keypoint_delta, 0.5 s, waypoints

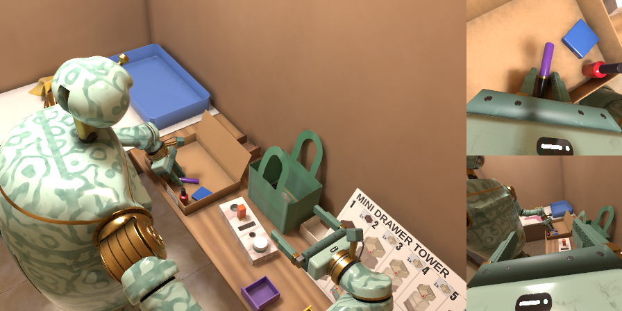R 155 797 611, -57 7 82, 82 0 57, 110. L -157 1160 1075, 49 87 -7, -13 0 -99, 31. Base. Camera 1180, 1 70 72, 100 -2 0

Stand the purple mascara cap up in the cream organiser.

R500501500 L500501500503499520498499479
